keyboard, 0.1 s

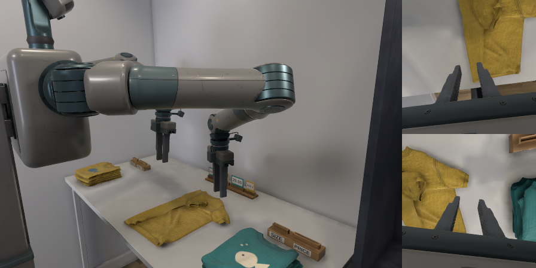R 63 426 899, 0 100 0, 38 0 -92, 42. L -176 349 1071, -7 100 -6, 66 1 -75, 36. Base. Camera 582, 0 22 98, 100 2 0

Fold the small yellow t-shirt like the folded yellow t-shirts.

-
